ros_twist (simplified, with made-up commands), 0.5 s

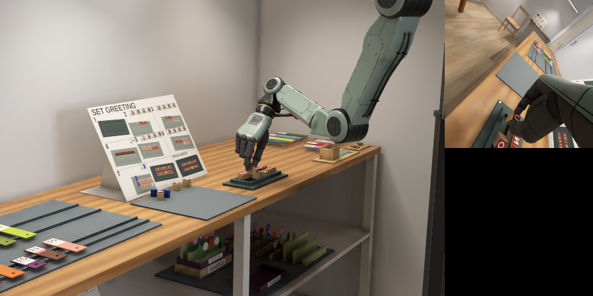R 437 -353 921, 12 -8 -99, 60 80 1, 6, tips 19 38 148, 21 72 150, 8 53 78, -13 50 69. Base. Camera 586 1801 1419, -3 -98 -20, -100 2 1

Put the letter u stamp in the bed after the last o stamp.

twist: {linear: {x: 0.011, y: -0.002, z: -0.022}, angular: {x: 0.18, y: 0.26, z: 0.00}}
gripper: {position: 0.000}
thumb: {thumb_x: 0.000, thumb_y: 0.000, thumb_z: 0.000}
index: {index_x: 0.000, index_y: 0.000, index_z: 0.000}
middle: {middle_x: 0.000, middle_y: 0.000, middle_z: 0.000}
ring: {ring_x: 0.000, ring_y: 0.000, ring_z: 0.000}
cmd_vel: {linear: {x: 0.000, y: 0.000}, angular: {z: 0.000}}
